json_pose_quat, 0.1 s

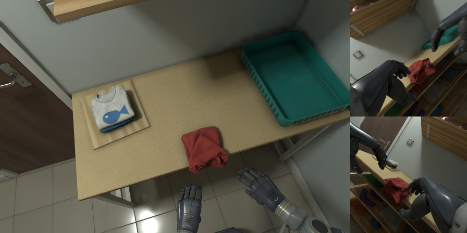R 398 -83 879, 51 28 -81, 76 30 58, 57, tips 14 11 124, 21 83 125, 4 83 125, -12 84 121, -28 86 109. L 400 88 876, 51 -29 -81, -75 31 -58, 55, tips 15 -12 124, 21 -82 125, 4 -82 125, -12 -83 121, -28 -85 110. Base. Camera 312 120 1687, 46 -4 -88, -26 -96 -9
{"right": {"position": [0.398, -0.083, 0.879], "rotation": [0.143, 0.526, 0.793, 0.272], "gripper": 0.057, "thumb": [0.014, 0.011, 0.124], "index": [0.021, 0.083, 0.125], "middle": [0.004, 0.083, 0.125], "ring": [-0.012, 0.084, 0.121], "little": [-0.028, 0.086, 0.109]}, "left": {"position": [0.400, 0.088, 0.876], "rotation": [0.140, -0.519, 0.798, -0.274], "gripper": 0.055, "thumb": [0.015, -0.012, 0.124], "index": [0.021, -0.082, 0.125], "middle": [0.004, -0.082, 0.125], "ring": [-0.012, -0.083, 0.121], "little": [-0.028, -0.085, 0.110]}, "base": [0.000, 0.000, 0.000]}

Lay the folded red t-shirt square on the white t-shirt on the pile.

{"right": {"position": [0.407, -0.087, 0.872], "rotation": [0.164, 0.514, 0.785, 0.306], "gripper": 0.064, "thumb": [0.015, 0.007, 0.124], "index": [0.021, 0.086, 0.125], "middle": [0.004, 0.086, 0.125], "ring": [-0.012, 0.086, 0.121], "little": [-0.028, 0.089, 0.109]}, "left": {"position": [0.408, 0.090, 0.868], "rotation": [0.164, -0.509, 0.788, -0.305], "gripper": 0.062, "thumb": [0.015, -0.009, 0.124], "index": [0.021, -0.085, 0.125], "middle": [0.004, -0.086, 0.125], "ring": [-0.012, -0.085, 0.121], "little": [-0.028, -0.087, 0.110]}}
